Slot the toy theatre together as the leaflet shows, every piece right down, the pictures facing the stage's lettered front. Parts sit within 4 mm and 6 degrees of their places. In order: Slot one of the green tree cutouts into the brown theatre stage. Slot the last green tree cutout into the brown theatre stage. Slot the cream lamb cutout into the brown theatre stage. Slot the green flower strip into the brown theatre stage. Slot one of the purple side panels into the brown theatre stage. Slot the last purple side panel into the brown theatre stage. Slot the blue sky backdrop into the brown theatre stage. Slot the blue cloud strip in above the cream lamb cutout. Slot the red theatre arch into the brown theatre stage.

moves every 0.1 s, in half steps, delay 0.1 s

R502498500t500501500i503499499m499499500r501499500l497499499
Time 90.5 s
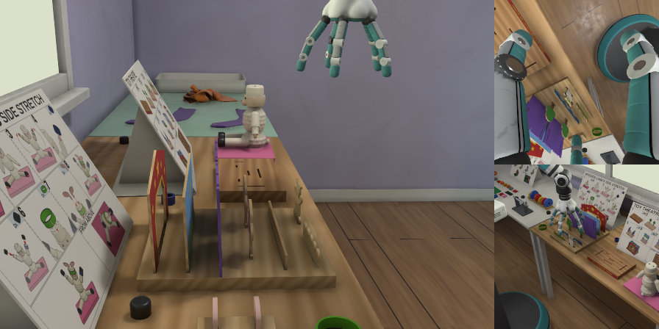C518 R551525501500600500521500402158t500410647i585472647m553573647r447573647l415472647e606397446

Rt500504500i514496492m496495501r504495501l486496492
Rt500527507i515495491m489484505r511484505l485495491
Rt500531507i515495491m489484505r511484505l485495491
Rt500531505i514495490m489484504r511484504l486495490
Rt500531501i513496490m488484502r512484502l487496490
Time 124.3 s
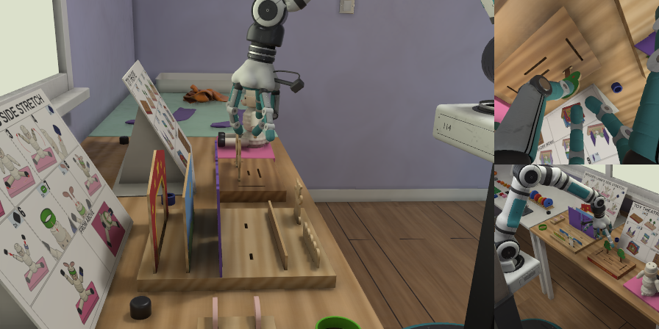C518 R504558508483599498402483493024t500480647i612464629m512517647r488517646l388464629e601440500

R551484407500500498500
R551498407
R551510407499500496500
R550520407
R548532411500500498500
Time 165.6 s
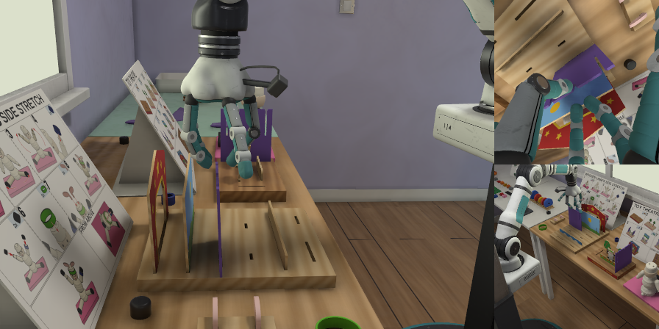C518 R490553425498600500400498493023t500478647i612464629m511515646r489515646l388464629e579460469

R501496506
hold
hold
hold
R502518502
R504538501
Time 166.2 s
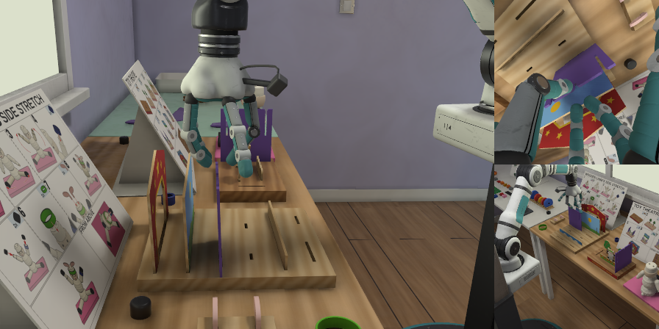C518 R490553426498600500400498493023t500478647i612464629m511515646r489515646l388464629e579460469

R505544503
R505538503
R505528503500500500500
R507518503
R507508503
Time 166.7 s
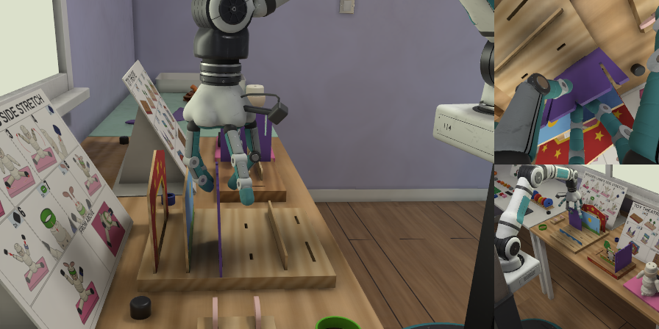C518 R491563426498600500400498493023t500478647i612464629m511515646r489515646l388464629e577462468

hold
hold
hold
Rt500509500m495493500r505493500
Rt500516497m493490496r507490496
Rt500517496m492490495r508490495
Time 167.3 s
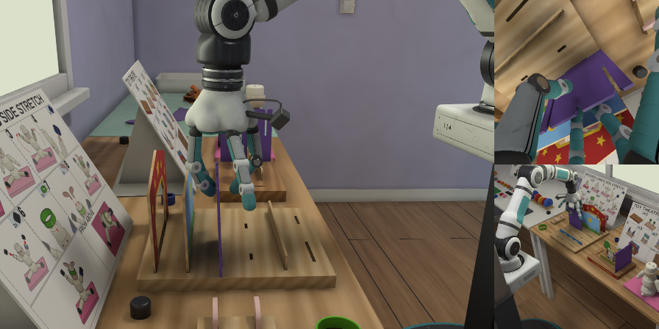C518 R492564426498600500400498493017t500482647i612464629m509512647r491512647l388464629e577462468

Rt500517493m491488492r509488492
Rt500518491
Rt500521489m491489492r509489492
Rt500521487m490488490r510488490
Rt500522486r509487490
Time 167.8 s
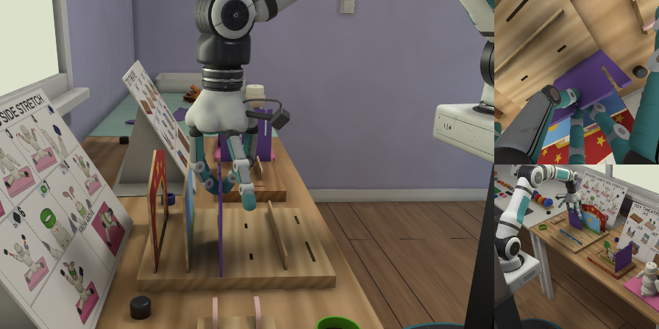C518 R492564426498600500400498493001t500494646i612464629m505508645r495508645l388464629e577462468

hold
Rm491486489
Rt500520486r509486489
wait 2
R502494502
R504484501
R505464503
R503450504
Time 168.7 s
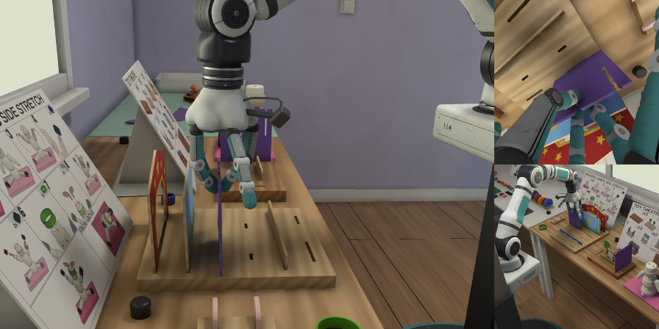C518 R492562426498600500400498493002t500495646i612464629m506509646r494509646l388464629e579461468

R502462502
hold
hold
hold
R504478524500496500500
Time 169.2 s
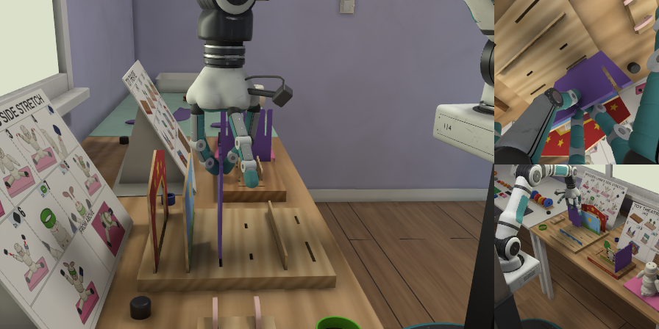C518 R492556426498600500400498493002t500495646i612464629m506509646r494509646l388464629e580460469

R509460545500490500500
R512456561500480500500
R512466565500468498500
R510474565500464498500
R510480563500464500500
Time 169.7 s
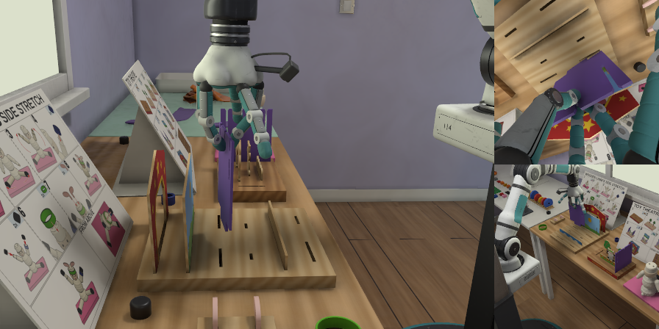C518 R494548439499600499403499474002t500495646i612464629m506509646r494509646l388464629e585452477

R510484561500464500500
R512486561502464500500
R512488561502462500500
R510488561500462500500
R510490561500464500500
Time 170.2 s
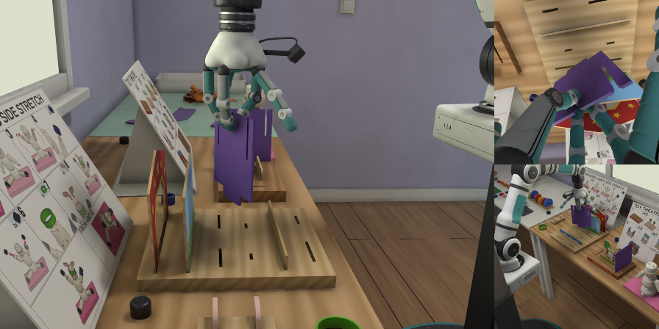C518 R497544455499600499418499442002t500495646i612464629m506509646r494509646l388464629e590447484

R512494563500464500500
R512496563502464500500
R510498563502464500500
R510500561500464498500
R512500561500464498500
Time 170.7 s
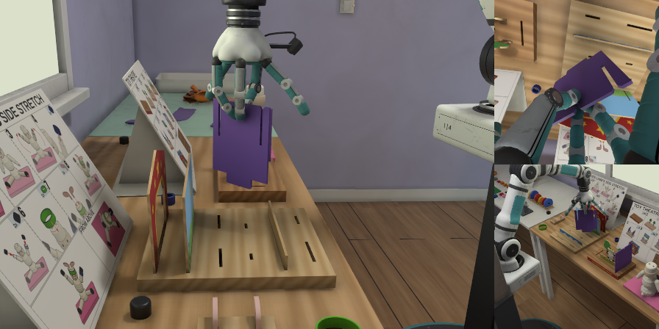C518 R499544472500600499443499418002t500495646i612464629m506509646r494509646l388464629e593444490

R512502563502464500500
R512504563502464500500
R512506561500464500500
R509508559500464500500
R509512557500464500500
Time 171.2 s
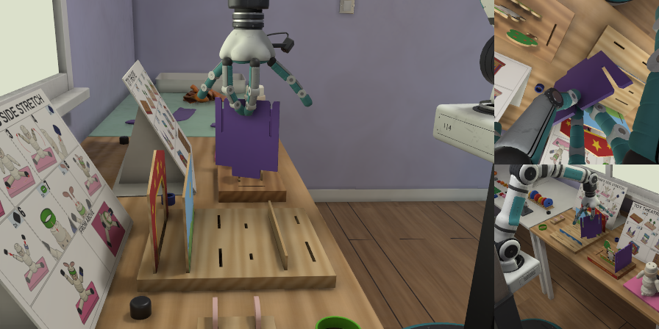C518 R502545488500600499474499404002t500495646i612464629m506509646r494509646l388464629e595442495

R510514553500466500500
R510516551500470500500
R510520551502474500500
R509524547502480500500
R508526543500486500500
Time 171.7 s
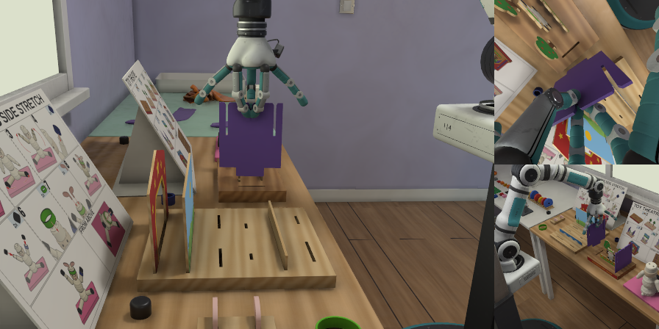C518 R504550502501600499502499400002t500495646i612464629m506509646r494509646l388464629e594443500

R506526529500492500500
R503522518
R503512507
R503502504500500502500
hold
